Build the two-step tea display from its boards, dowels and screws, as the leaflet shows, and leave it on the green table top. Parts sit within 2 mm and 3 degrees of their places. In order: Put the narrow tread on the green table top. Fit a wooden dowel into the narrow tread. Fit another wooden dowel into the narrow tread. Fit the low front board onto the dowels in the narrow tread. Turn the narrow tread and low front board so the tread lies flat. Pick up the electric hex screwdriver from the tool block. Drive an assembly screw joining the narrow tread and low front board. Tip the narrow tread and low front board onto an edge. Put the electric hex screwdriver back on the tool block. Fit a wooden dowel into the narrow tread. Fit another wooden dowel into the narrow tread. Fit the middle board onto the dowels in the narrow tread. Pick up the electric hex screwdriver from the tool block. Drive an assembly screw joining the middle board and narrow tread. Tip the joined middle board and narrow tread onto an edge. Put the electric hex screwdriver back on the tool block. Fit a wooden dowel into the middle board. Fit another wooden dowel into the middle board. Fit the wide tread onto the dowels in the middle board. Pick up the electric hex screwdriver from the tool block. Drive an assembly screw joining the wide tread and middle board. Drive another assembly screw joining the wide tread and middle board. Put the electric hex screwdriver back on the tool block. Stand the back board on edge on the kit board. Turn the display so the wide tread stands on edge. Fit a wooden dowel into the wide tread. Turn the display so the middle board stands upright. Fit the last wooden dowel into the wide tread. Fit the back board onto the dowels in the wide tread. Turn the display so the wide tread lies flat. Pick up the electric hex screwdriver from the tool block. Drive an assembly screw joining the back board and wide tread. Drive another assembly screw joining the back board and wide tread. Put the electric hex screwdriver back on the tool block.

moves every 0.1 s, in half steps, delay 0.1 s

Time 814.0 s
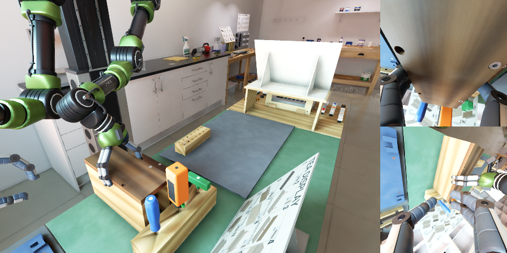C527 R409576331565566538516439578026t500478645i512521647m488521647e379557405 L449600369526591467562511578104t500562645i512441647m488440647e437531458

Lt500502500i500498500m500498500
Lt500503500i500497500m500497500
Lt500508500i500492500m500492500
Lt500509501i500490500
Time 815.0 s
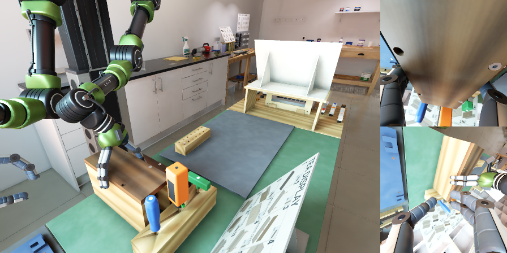C527 R409576331565566538516439578026t500478645i512521647m488521647e379557405 L449600369526591467562511578126t500572646i512430647m488429647e437530458

hold
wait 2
L498478510498498500500
L493442517496498501500
L504418513487494504500
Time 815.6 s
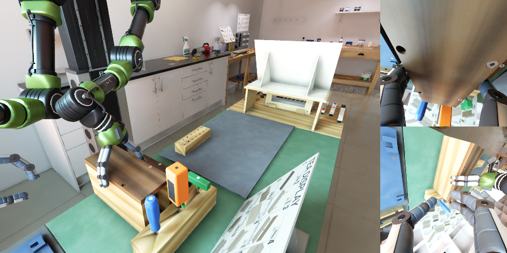C527 R409576331565566538516439578026t500478645i512521647m488521647e379557405 L449598370526591467561511578126t500572646i512430647m488429647e437531459

L529414492474490508500
L555426474466486511500
L564436465462484512500
L564446465461482514500
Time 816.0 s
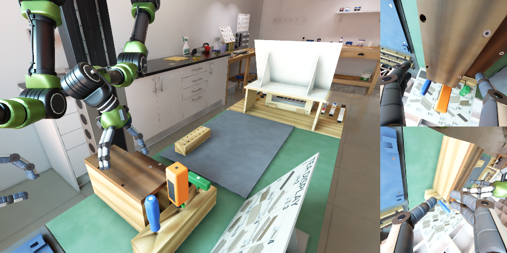C527 R409576331565566538516439578026t500478645i512521647m488521647e379557405 L456583366523585452554529579126t500572646i512430647m488429647e442538465

L557452468461480516500
R499498504 L551458471461480516500t500492500i500507500m500508500
L544462474463478517500t500488500i500511500m500511500
L542468478463478517500t500489499i500510499m500510499
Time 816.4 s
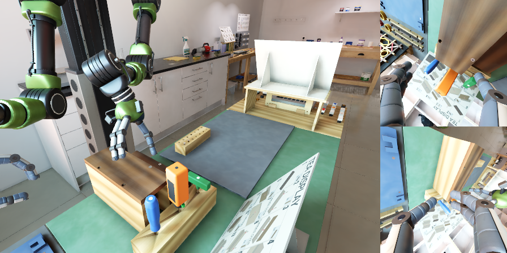C527 R409576331565566538516439578026t500478645i512521647m488521647e379557405 L466575360522574436540553575112t500565646i512436648m488436647e447541467

L537472481465478519500t500489499i500509499m500510499
L535476483464478521500t500488500i500510500m500511500
L533478485466478521500t500487500i500511500m500512500
L530484488468476521500t500487500i500512500m500512500
